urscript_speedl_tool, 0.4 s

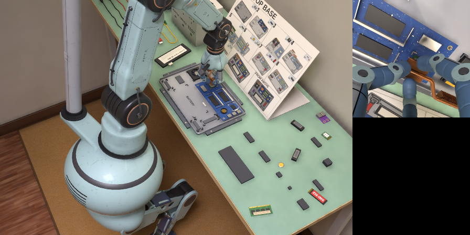R 135 1144 1101, 2 100 -1, -46 2 89, 16, tips 0 -9 144, 16 7 146, -19 8 146. Base. Camera 1199, 0 78 63, 100 0 0

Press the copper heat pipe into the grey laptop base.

speedl(in_tool([-0.008, 0.016, 0.031, 0.00, 0.01, 0.00]), a=5)
rq_move(254)
set_thumb([0.000, 0.000, 0.000])
set_index([0.000, 0.000, 0.000])
set_middle([0.000, 0.000, 0.000])
set_base([0.000, 0.000, 0.000])
